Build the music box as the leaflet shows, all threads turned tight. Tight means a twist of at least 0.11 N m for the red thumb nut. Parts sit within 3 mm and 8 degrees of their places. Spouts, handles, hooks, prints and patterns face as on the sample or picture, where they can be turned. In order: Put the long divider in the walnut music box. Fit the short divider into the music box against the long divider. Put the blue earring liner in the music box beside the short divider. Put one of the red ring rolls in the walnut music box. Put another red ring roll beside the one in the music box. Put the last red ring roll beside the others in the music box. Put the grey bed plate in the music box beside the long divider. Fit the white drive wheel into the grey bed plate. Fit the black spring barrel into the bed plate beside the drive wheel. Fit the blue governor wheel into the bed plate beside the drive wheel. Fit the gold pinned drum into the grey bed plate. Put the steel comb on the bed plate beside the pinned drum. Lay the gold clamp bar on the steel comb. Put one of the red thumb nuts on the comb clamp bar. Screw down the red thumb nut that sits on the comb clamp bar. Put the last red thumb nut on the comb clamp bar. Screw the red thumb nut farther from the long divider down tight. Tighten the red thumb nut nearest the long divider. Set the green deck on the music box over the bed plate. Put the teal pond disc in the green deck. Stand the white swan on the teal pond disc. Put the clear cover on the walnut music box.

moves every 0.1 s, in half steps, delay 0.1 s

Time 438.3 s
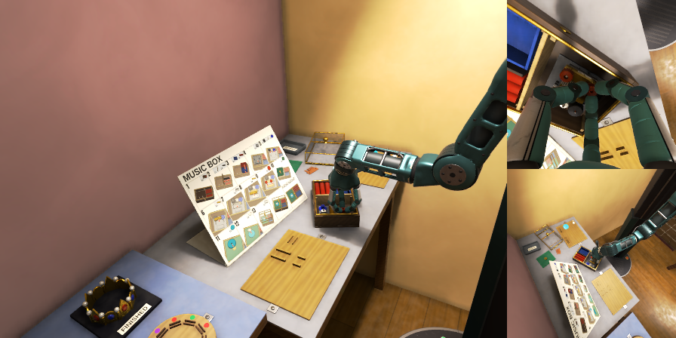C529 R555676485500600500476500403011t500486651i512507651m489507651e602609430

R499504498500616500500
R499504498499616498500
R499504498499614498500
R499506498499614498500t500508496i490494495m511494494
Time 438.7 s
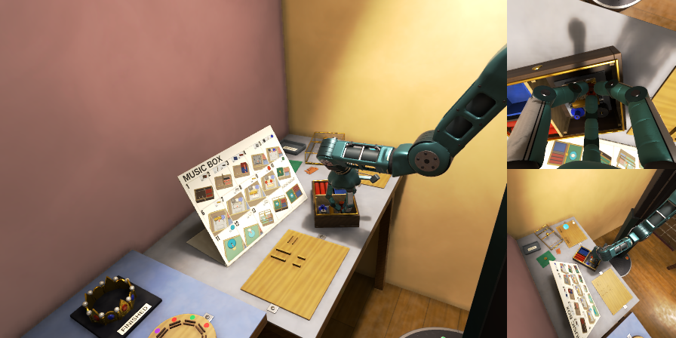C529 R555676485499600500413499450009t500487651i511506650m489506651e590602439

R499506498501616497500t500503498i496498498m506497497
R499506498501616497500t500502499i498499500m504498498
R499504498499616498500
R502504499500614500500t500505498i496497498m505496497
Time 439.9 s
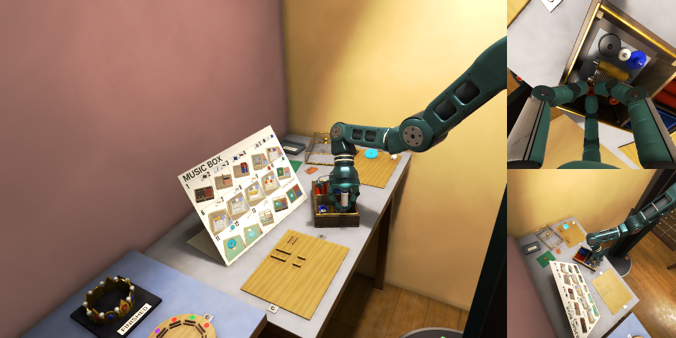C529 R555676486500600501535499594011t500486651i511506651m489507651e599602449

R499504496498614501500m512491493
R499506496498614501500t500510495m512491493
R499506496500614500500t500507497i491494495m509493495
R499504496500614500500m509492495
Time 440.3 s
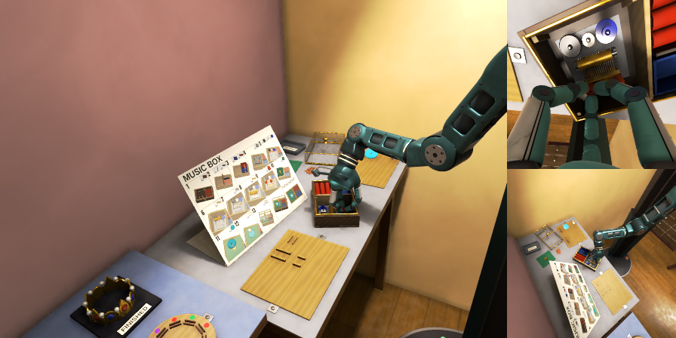C529 R555676486501600500592499539010t500486651i511506651m489507651e608609437

R499504496501612502500m509492495
R499504498501608502500i491494495m509492494
R497504499501594502500i491494495m509492494
R497506499501576502500t500508496i491494495m508492494
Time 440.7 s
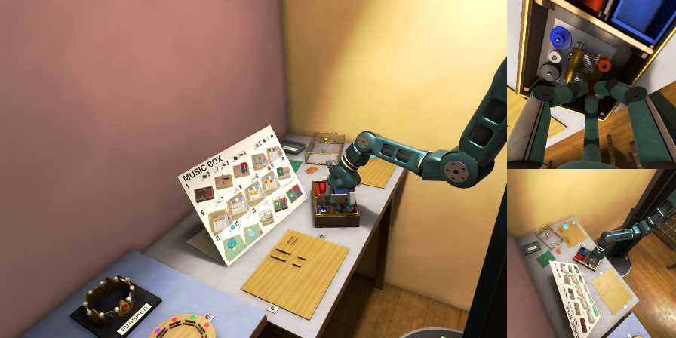C529 R555676485500600500593500464010t500486651i511506651m489506651e613612427

R496506500502548499500t500504498i497497498m503496498
R496506500502520499500i498498499m501497499
Ri498498499m501497500
Ri497497498m501497499
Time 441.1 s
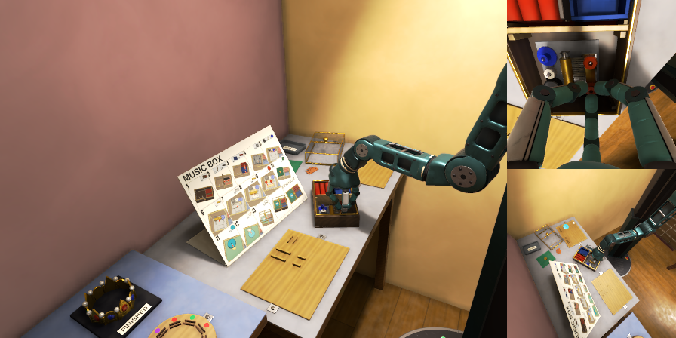C529 R555676485500600500580501440010t500486651i512507651m490506650e613613426

Rt500503499i497497498m501497499
R497502499t500501499i499499499m500499499
R497498499t500499500i501500500
R497494499499490498500t500498500i501501500m499501500
R498488501500476500500i501501500m498501500
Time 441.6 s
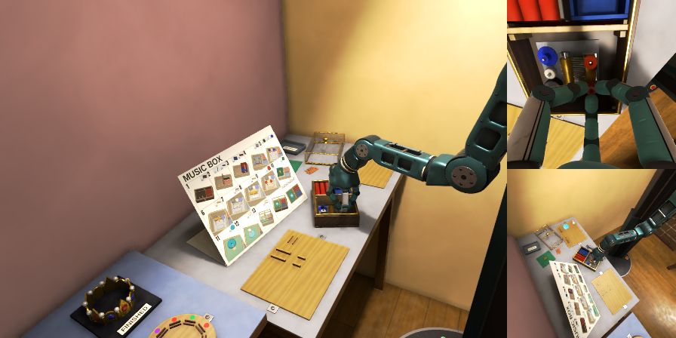C529 R555676485500600500580500440012t500485651i513508652m489506650e613613425

R500488500500456500500
R502492499499434498500t500499501i502501501m497502501
R503498501499410498500t500498501
R501500502497392499500t500498501i502501501m497502502
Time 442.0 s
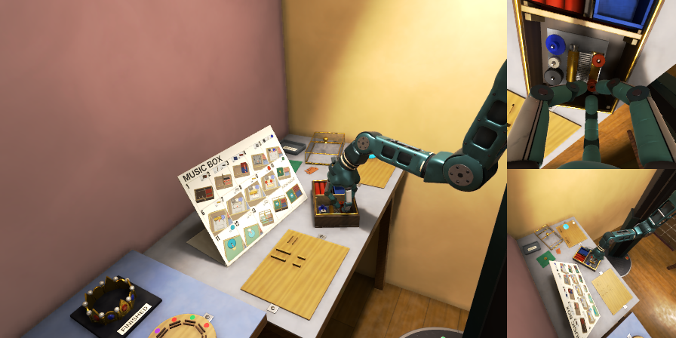C529 R555674485501600500597499474016t500483652i514508652m487508651e612612430

R499500503497384499500i502501500
R497498503498382501500t500499500m498501501
R499500503496380501500t500499500
R501500502496380500500
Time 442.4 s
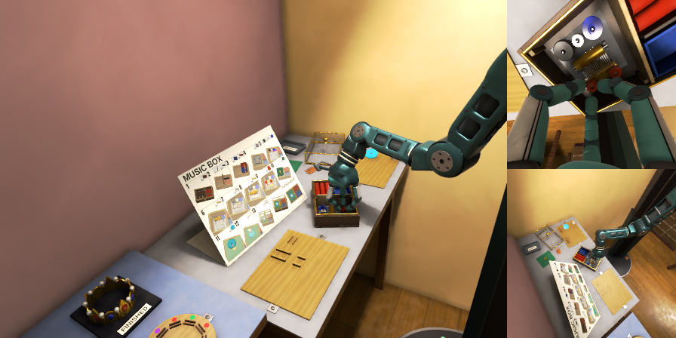C529 R555674485501600500584499554020t500482652i516509652m484509652e605606443

R500500500496382500500
R498500501496382500500
R498498501496382500500
R498498501496382501500
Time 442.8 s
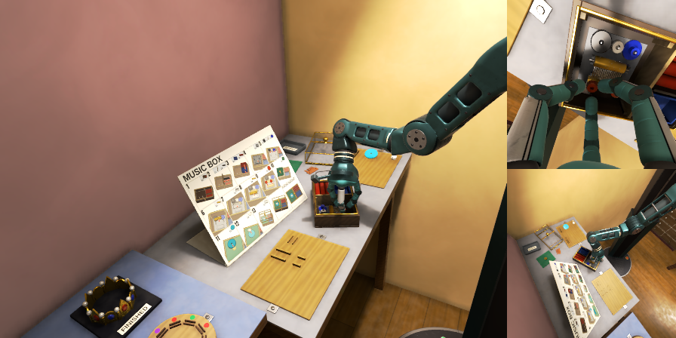C529 R555674486502600498514501599021t500481652i516509652m484509653e593596454

R499500498496380501500
R499500498496382501500
R499498498497380503500
R499498498497380503500
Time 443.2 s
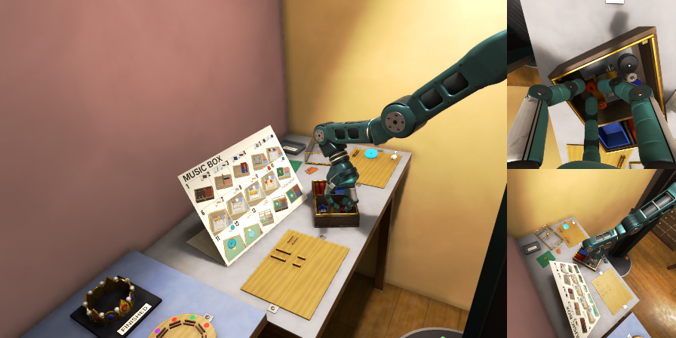C529 R555674486502600498434503575021t500481652i516509652m484509653e583589456

R501500497498382501500
R499500498499382503500
R499502498499380503500
R501500497499380503500
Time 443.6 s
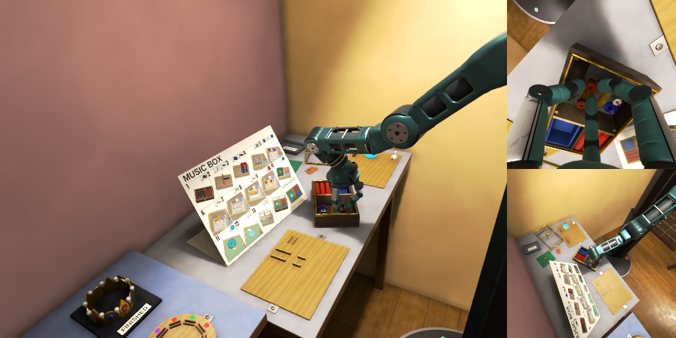C529 R555674486502600498400502499021t500481652i516509652m484509653e585597445

R501500497501382502500
R502500499501382502500
R501500497501380502500
R501500497501380502500
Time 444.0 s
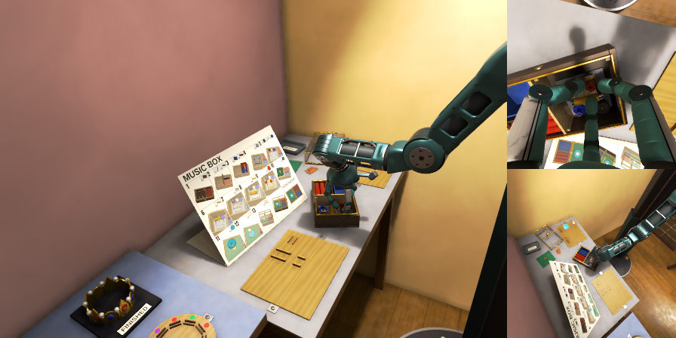C529 R555674486502600499436500423021t500481652i516509652m484509653e597607433

R501502497501382504500
R502502499501384504500
R503500501501398502500
R501500502501414502500
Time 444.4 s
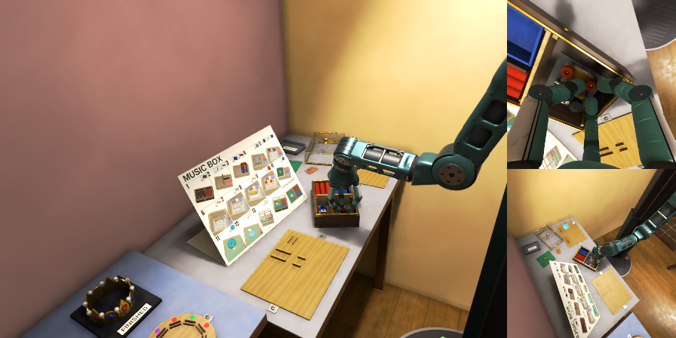C529 R555674485501600500515500401021t500481652i516509652m484509653e609612426

R500502500501440502500
R500506500500464500500
R502514499500482500500
R500520500
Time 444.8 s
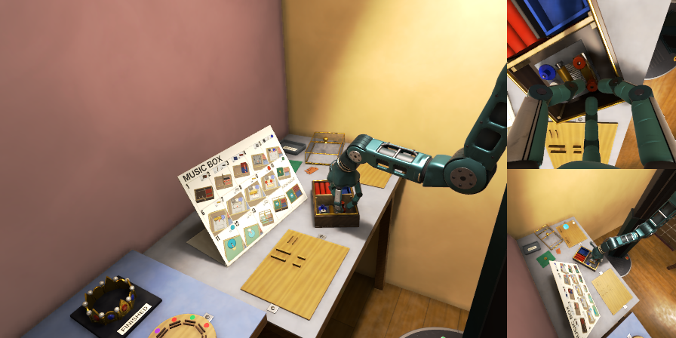C529 R555674485500600500551500414021t500481652i516509652m484509653e612613425

R502516499
hold
Rm498501501
Ri501500501
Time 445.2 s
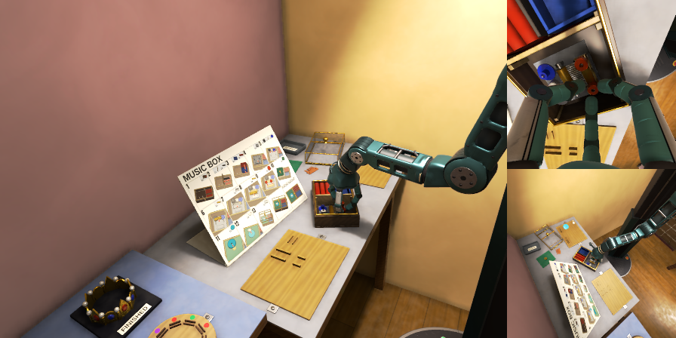C529 R555676486499600501553501415020t500481652i516509652m485509652e612612425

Rt500502500i499500501m500500501
R503508497499502498500t500504501i497498501m503498501
R503508497499504498500t500504500i496498500
R501508497499506498500t500501500i499500500m501500500
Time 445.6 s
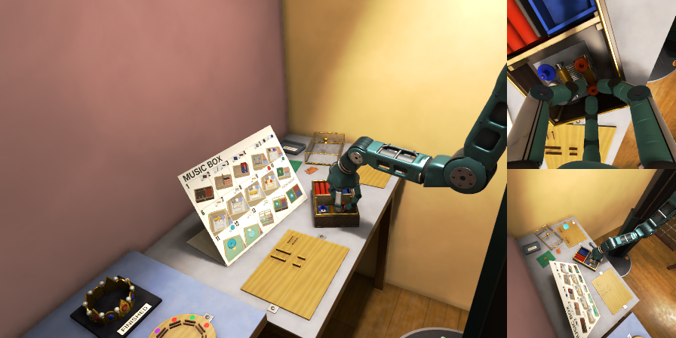C529 R555676486500600500552500415015t500484653i514508653m487508653e612612425

R501506497500510500500t500502498i496498497m504498497
R501506497500518500500t500507496i490494494m510494494
R500504496500526500500t500511494i485491490m515491490
R499504496500542500500
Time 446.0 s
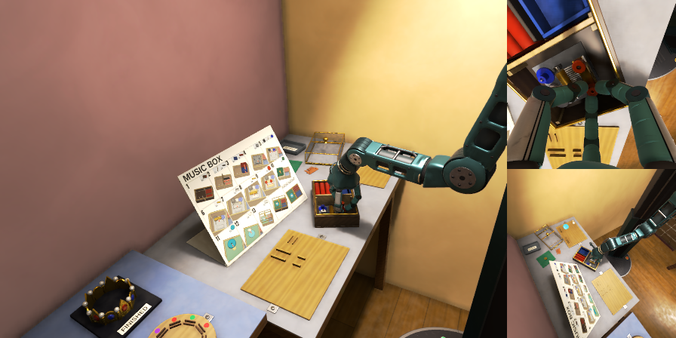C529 R555676486500600501544500410011t500487651i512507651m488507652e611612425

R499504498500560500500i486492492
R500504496500584500500t500507496i488493493m512493493
R499504496500604500500t500503499i493496497m506497497
R499506498500612500500t500501499i496498498m504498498
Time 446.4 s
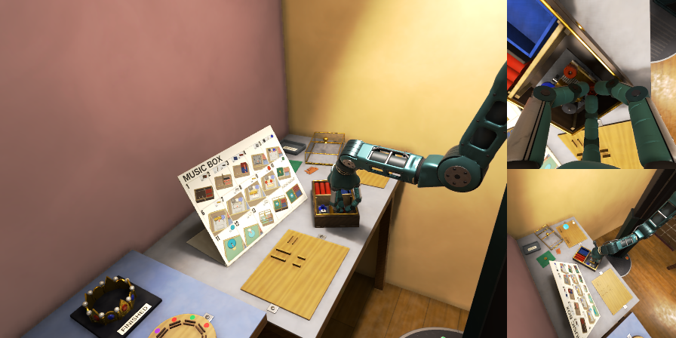C529 R555676486500600501498501400010t500487651i512507651m489506651e605611428

R499504496500614500500
R497504497500614500500t500503499i494496497m505497498
R497504497499616498500t500504499i493496497m507497497
R497504497500616500500t500505498i493496496m508496496
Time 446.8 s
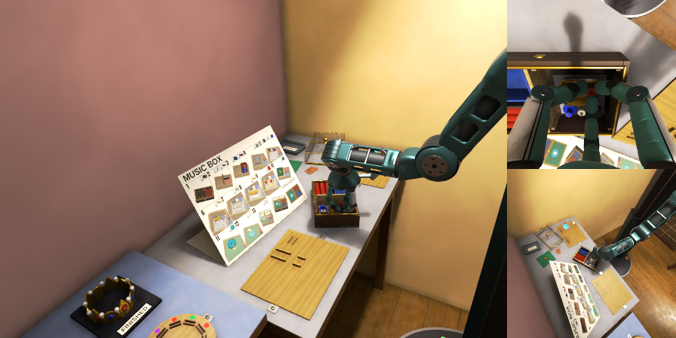C529 R555676486499600500426500432011t500486651i512507651m488507652e593604436

R497506499500614500500i494496497m509495495
R496506500499614498500t500502499i498499499m506497497
R496506500501616497500
R498504501501616497500
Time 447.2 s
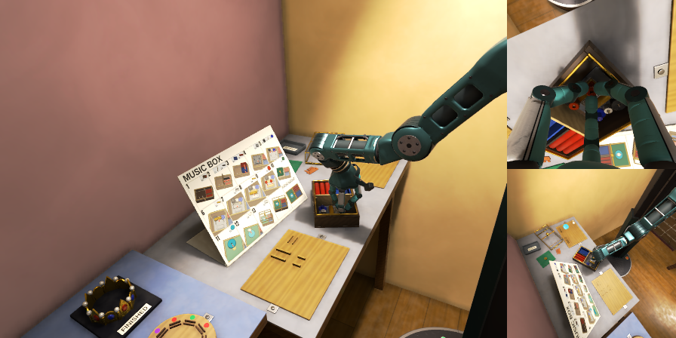C529 R555676485499600500400499507012t500486651i512507651m488507651e584595448

R500502500500616500500t500504499i495497498
R500502500500616500500t500505498i494497497m507496496
R500502500499614498500t500506498i493496497m508495496
R500502500497614499500t500506497i492495496m510494495
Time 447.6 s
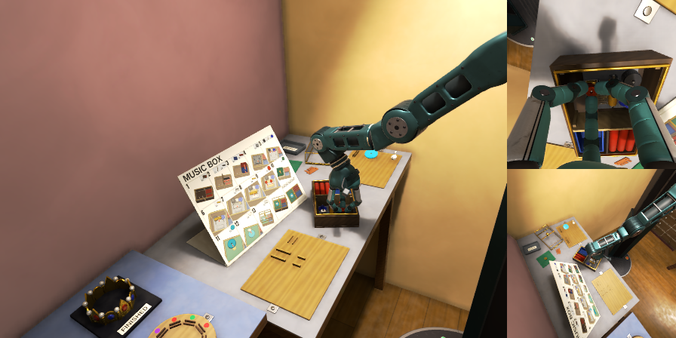C529 R555677485500600501437499578011t500486651i512507651m488507651e586591455

R500504500498614501500t500506497i491495495m511493494
R501504502500614500500t500507496i490494494m512493493
R500502500500614500500t500508496i489494494m513492492
R502504499500614500500
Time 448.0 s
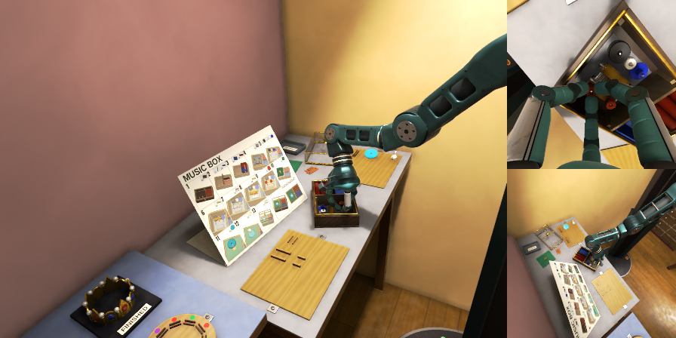C529 R555676485500600501513499599010t500487651i511506650m488507651e596599451

R502504499500614500500t500508496i489494494m514491492
R502504499500614500500t500507497m512492493
R502504499501614502500t500504498i494497497m508495496
R501504497501614502500t500501500i498499499m505497498
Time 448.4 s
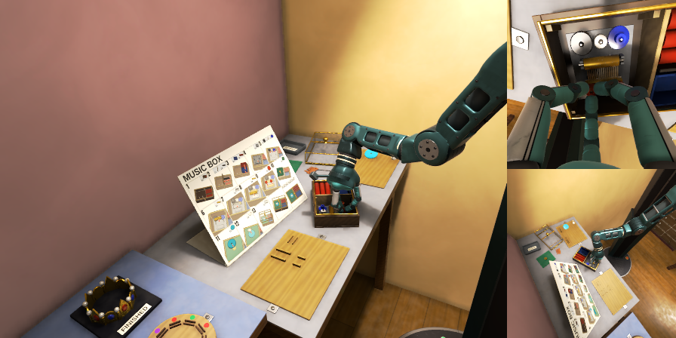C529 R555676486501600501581499559010t500487650i511506650m488507651e606608440

R501504497500616500500
R501504497500612500500
R501504497501610502500t500503499i495498498m506496497
R499504498501596502500t500504498i494497497m507495496
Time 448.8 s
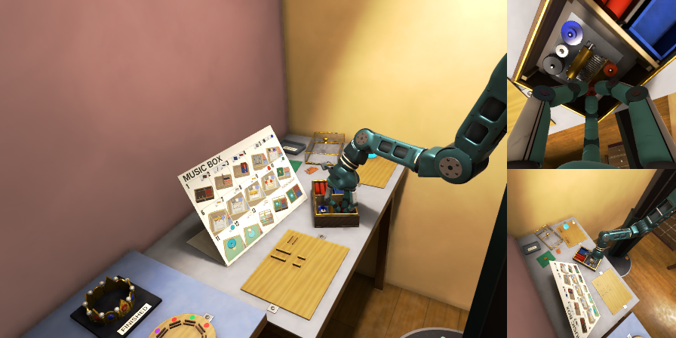C529 R555676486501600500598499482012t500486651i512507651m488507651e612612429

R499504496501578502500t500505498i494497497m507495496
R497506497500550500500t500503499i497499499m503497498
R497506497502522499500m503497498
Rm502497498
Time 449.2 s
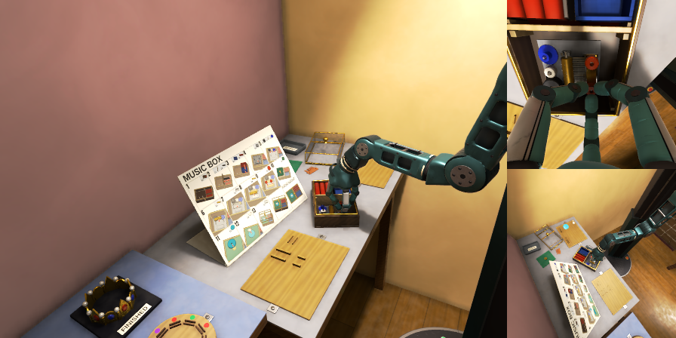C529 R555676485500600500580500440010t500486651i512507651m489506651e613613426

Ri496498499m503497499
Rt500502499i497498499m502498499
R497502499t500501499i499499499m501499499
R497498499t500499500i500500499m499500500
R497494497499492498500i501501500m499501500
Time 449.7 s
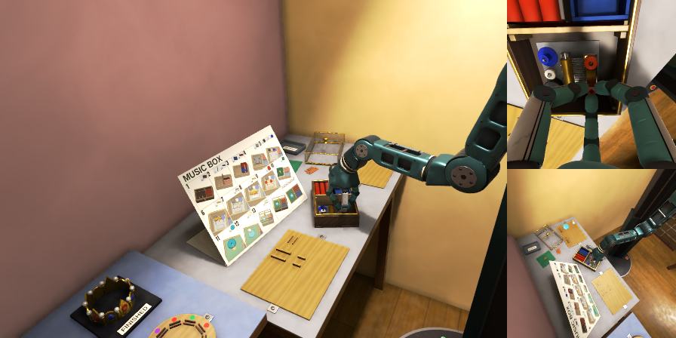C529 R555676485500600501580501439010t500486651i512507651m489506651e613613425

R499488498500478500500t500497500i502501500m498501500
R500488500500458500500
R503492501500436500500t500498500m498501500
R503496501499412498500t500498501i502501501m497502501
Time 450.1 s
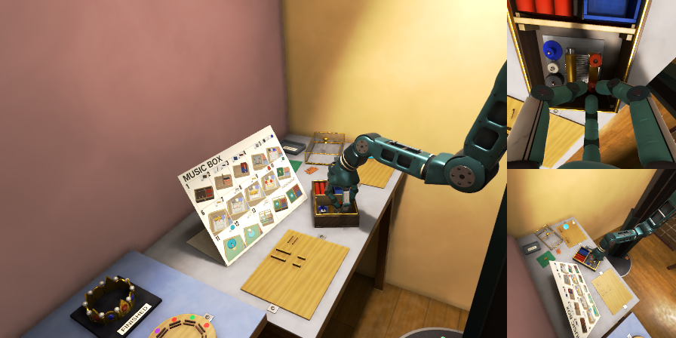C529 R555674485500600501591500458015t500484651i514508651m487507651e613612427

R501500502499394498500t500498501i502501501
R499500503500384500500t500498501m497502501
R499500503498380501500
R501500502498380501500
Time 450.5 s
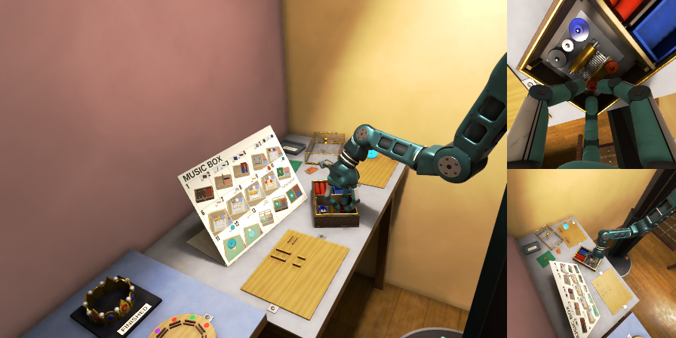C529 R555674485501600501594499533020t500482652i515509652m484509652e608609438

R500500500500382500500
R500500500497382499500
R498498501494380496500
R496498501494380496500
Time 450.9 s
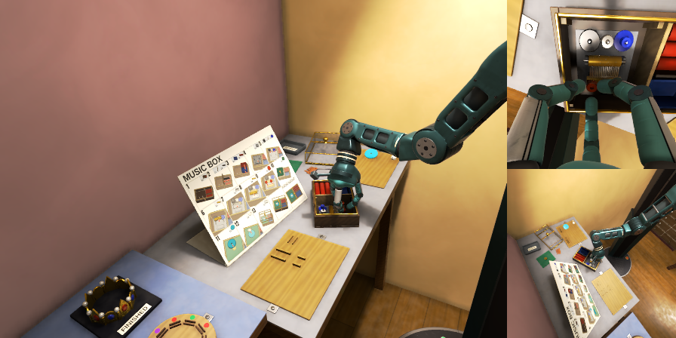C529 R555674485500600500537500593021t500481652i516509652m484509652e597600451

R496500501493380498500
R500500500493382498500
R499498498494382500500
R499498496494380502500
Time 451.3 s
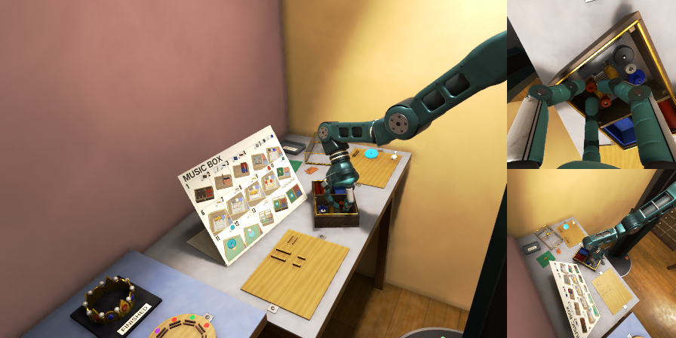C529 R555674486503600497453504588021t500481652i516509652m484509652e583588458

R499500496497380503500
R500500496500382504500
R501500497500382504500
R501500497502382506500
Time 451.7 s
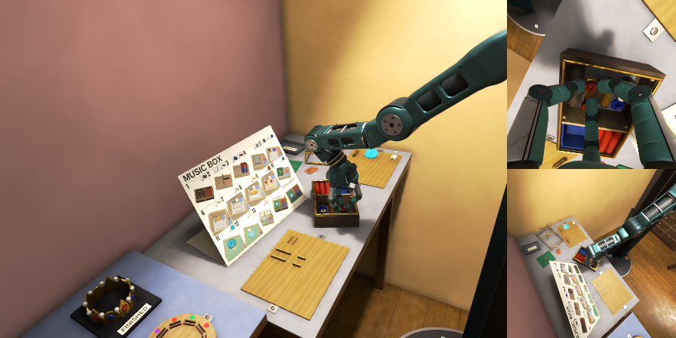C529 R555674485502600498402503522021t500481652i516509652m484509652e583594448

R502500499504382505500
R504502499503382503500
R502500499503382501500
R501500497500380500500
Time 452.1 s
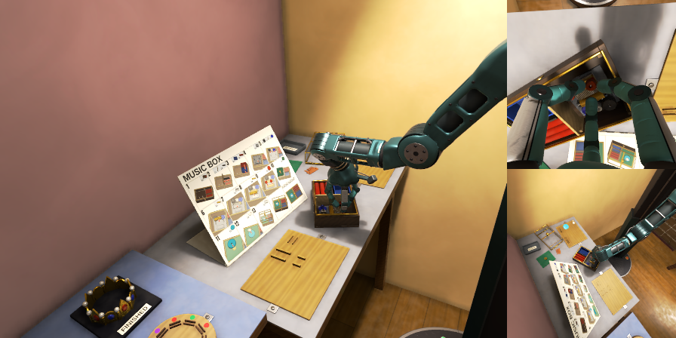C529 R555674485500600500420500440021t500481652i516509652m484509652e594605435

R501500497500380500500
R501502497500382500500
R502502499500384500500
R503500501501394502500
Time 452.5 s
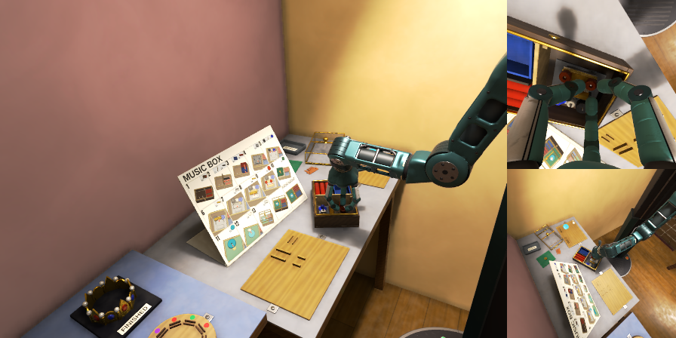C529 R555674485501600500493500400021t500481652i516509652m484509652e607611427

R501500502501412502500
R500502500503438501500
R500506500502462499500
R502514499500480500500
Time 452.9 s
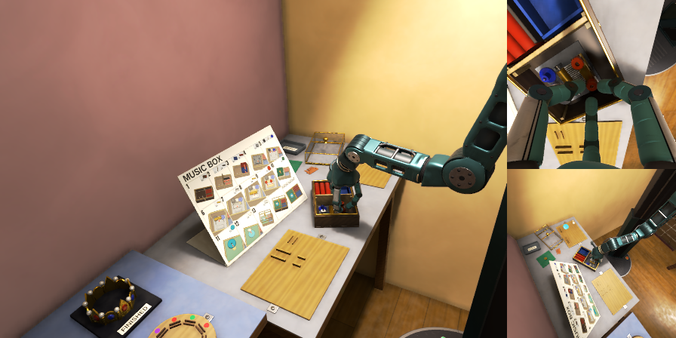C529 R555674485500600501548501412021t500481652i516509652m484509652e612613424

R500518500
R502516499
Rm499501501
Ri501501500
